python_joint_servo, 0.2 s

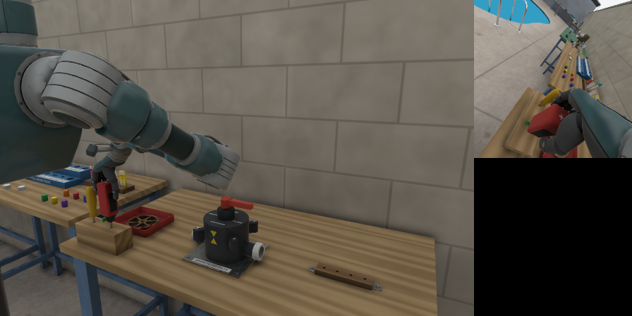R joints 56 13 -81 108 55 -63 3, 356 202 189, 3 1 -100, 6 100 2, 64, tips 15 7 124, 21 86 126, 4 86 126, -12 87 122, -28 89 109. Torso joints 840. Base. Camera -272 -641 538, 84 49 -24, 50 -86 -1
arm.servo_j([0.978, 0.223, -1.410, 1.893, 0.958, -1.096, 0.057])
arm.gripper.move(0.064)
arm.move_thumb(0.015, 0.007, 0.124)
arm.move_index(0.021, 0.086, 0.126)
arm.move_middle(0.004, 0.086, 0.126)
arm.move_ring(-0.012, 0.087, 0.122)
arm.move_little(-0.028, 0.089, 0.109)
torso.move(0.840)
base.move(0.000, 0.000, 0.000)

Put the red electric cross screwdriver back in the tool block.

arm.servo_j([1.021, 0.216, -1.375, 1.928, 0.997, -1.146, 0.084])
arm.move_middle(0.004, 0.087, 0.126)
arm.move_little(-0.027, 0.088, 0.109)
